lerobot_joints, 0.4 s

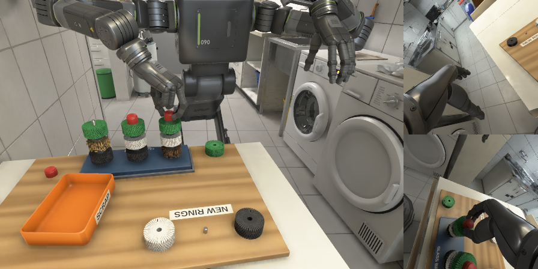R joints 109 63 -109 107 110 -48 -26, 464 -221 169, 0 0 -100, 47 88 0, 20, tips 16 30 124, 24 65 125, 6 65 124, -10 43 56, -22 41 51. L joints 81 47 -57 119 59 -99 60, 481 183 259, 0 0 -100, -100 0 0, 96, tips 15 12 123, 21 -106 124, 4 -106 125, -13 -107 122, -28 -104 102. Torso joints 251. Base. Camera 1025 -252 421, -85 18 -49, 20 98 1
{"right_j1.pos": 109.0, "right_j2.pos": 63.2, "right_j3.pos": -109.1, "right_j4.pos": 107.1, "right_j5.pos": 110.0, "right_j6.pos": -48.3, "right_j7.pos": -26.3, "right_grip.pos": 21, "right_thumb_x.pos": 16.3, "right_thumb_y.pos": 30.0, "right_thumb_z.pos": 123.6, "right_index_x.pos": 24.2, "right_index_y.pos": 64.9, "right_index_z.pos": 125.1, "right_middle_x.pos": 6.4, "right_middle_y.pos": 65.4, "right_middle_z.pos": 124.2, "right_ring_x.pos": -10.1, "right_ring_y.pos": 42.5, "right_ring_z.pos": 56.1, "right_little_x.pos": -21.7, "right_little_y.pos": 41.4, "right_little_z.pos": 50.8, "left_j1.pos": 81.5, "left_j2.pos": 46.7, "left_j3.pos": -56.8, "left_j4.pos": 119.0, "left_j5.pos": 58.6, "left_j6.pos": -98.9, "left_j7.pos": 59.8, "left_grip.pos": 100, "left_thumb_x.pos": 15.1, "left_thumb_y.pos": 12.0, "left_thumb_z.pos": 123.1, "left_index_x.pos": 21.1, "left_index_y.pos": -105.7, "left_index_z.pos": 124.2, "left_middle_x.pos": 4.0, "left_middle_y.pos": -106.2, "left_middle_z.pos": 125.3, "left_ring_x.pos": -12.5, "left_ring_y.pos": -106.9, "left_ring_z.pos": 121.5, "left_little_x.pos": -28.1, "left_little_y.pos": -104.4, "left_little_z.pos": 102.2, "t1.pos": 251.3, "forward.pos": 0.0, "left.pos": 0.0, "turn_left.pos": 0.0}

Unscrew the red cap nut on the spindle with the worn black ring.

{"right_j1.pos": 95.9, "right_j2.pos": 51.3, "right_j3.pos": -92.7, "right_j4.pos": 85.7, "right_j5.pos": 127.1, "right_j6.pos": -80.7, "right_j7.pos": -79.9, "right_grip.pos": 6, "right_thumb_x.pos": 15.7, "right_thumb_y.pos": 43.2, "right_thumb_z.pos": 119.8, "right_index_x.pos": 23.2, "right_index_y.pos": 59.1, "right_index_z.pos": 123.6, "right_middle_x.pos": 6.3, "right_middle_y.pos": 59.4, "right_middle_z.pos": 122.2, "right_ring_x.pos": -10.5, "right_ring_y.pos": 42.1, "right_ring_z.pos": 56.6, "right_little_x.pos": -20.9, "right_little_y.pos": 40.6, "right_little_z.pos": 51.5, "left_j1.pos": 81.6, "left_j2.pos": 46.7, "left_j3.pos": -56.8, "left_j4.pos": 119.0, "left_j5.pos": 58.7, "left_j6.pos": -99.0, "left_j7.pos": 59.8, "left_grip.pos": 100, "left_thumb_x.pos": 15.0, "left_thumb_y.pos": 12.0, "left_thumb_z.pos": 123.1, "left_index_x.pos": 21.1, "left_index_y.pos": -105.6, "left_index_z.pos": 124.2, "left_middle_x.pos": 3.9, "left_middle_y.pos": -106.2, "left_middle_z.pos": 125.3, "left_ring_x.pos": -12.6, "left_ring_y.pos": -106.9, "left_ring_z.pos": 121.5, "left_little_x.pos": -28.1, "left_little_y.pos": -104.4, "left_little_z.pos": 102.2, "t1.pos": 250.4, "forward.pos": 0.0, "left.pos": 0.0, "turn_left.pos": 0.0}
